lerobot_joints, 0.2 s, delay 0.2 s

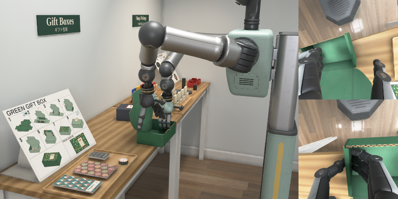R joints 95 18 -120 106 -67 -4 87, 454 -105 817, 1 -10 -100, 2 100 -10, 5, tips 0 -9 141, 23 14 146, 0 14 145, -23 13 144. L joints 108 32 -121 112 -55 9 56, 475 109 907, -3 -17 -98, 39 91 -17, 126, tips 0 76 145, 23 -74 147, 0 -74 147, -23 -74 147. Torso joints 739. Base. Camera -15 1545 1408, 32 -91 -25, -94 -33 2
{"right_j1.pos": 94.7, "right_j2.pos": 18.2, "right_j3.pos": -120.3, "right_j4.pos": 105.5, "right_j5.pos": -66.6, "right_j6.pos": -4.2, "right_j7.pos": 86.7, "right_grip.pos": 4, "right_thumb_x.pos": 0.0, "right_thumb_y.pos": -8.9, "right_thumb_z.pos": 140.6, "right_index_x.pos": 23.0, "right_index_y.pos": 14.0, "right_index_z.pos": 145.5, "right_middle_x.pos": 0.0, "right_middle_y.pos": 13.6, "right_middle_z.pos": 144.6, "right_ring_x.pos": -23.0, "right_ring_y.pos": 13.2, "right_ring_z.pos": 144.4, "left_j1.pos": 107.6, "left_j2.pos": 31.9, "left_j3.pos": -121.1, "left_j4.pos": 112.2, "left_j5.pos": -55.3, "left_j6.pos": 9.4, "left_j7.pos": 55.8, "left_grip.pos": 100, "left_thumb_x.pos": 0.0, "left_thumb_y.pos": 76.0, "left_thumb_z.pos": 145.2, "left_index_x.pos": 23.0, "left_index_y.pos": -74.0, "left_index_z.pos": 146.7, "left_middle_x.pos": 0.0, "left_middle_y.pos": -74.2, "left_middle_z.pos": 146.7, "left_ring_x.pos": -23.0, "left_ring_y.pos": -73.8, "left_ring_z.pos": 146.6, "t1.pos": 738.6, "forward.pos": 0.0, "left.pos": 0.0, "turn_left.pos": 0.0}

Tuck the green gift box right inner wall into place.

{"right_j1.pos": 93.7, "right_j2.pos": 27.4, "right_j3.pos": -119.2, "right_j4.pos": 109.4, "right_j5.pos": -59.1, "right_j6.pos": -5.9, "right_j7.pos": 80.5, "right_grip.pos": 0, "right_thumb_x.pos": 0.0, "right_thumb_y.pos": 3.4, "right_thumb_z.pos": 135.7, "right_index_x.pos": 23.0, "right_index_y.pos": 3.4, "right_index_z.pos": 142.1, "right_middle_x.pos": 0.0, "right_middle_y.pos": 2.1, "right_middle_z.pos": 140.7, "right_ring_x.pos": -23.0, "right_ring_y.pos": 0.6, "right_ring_z.pos": 140.0, "left_j1.pos": 107.6, "left_j2.pos": 32.0, "left_j3.pos": -121.1, "left_j4.pos": 112.2, "left_j5.pos": -55.3, "left_j6.pos": 9.4, "left_j7.pos": 55.7, "left_grip.pos": 100, "left_thumb_x.pos": 0.0, "left_thumb_y.pos": 75.8, "left_thumb_z.pos": 145.3, "left_index_x.pos": 23.0, "left_index_y.pos": -73.3, "left_index_z.pos": 146.9, "left_middle_x.pos": 0.0, "left_middle_y.pos": -73.7, "left_middle_z.pos": 146.9, "left_ring_x.pos": -23.0, "left_ring_y.pos": -72.9, "left_ring_z.pos": 146.8, "t1.pos": 738.7, "forward.pos": -0.1, "left.pos": 0.0, "turn_left.pos": 0.0}
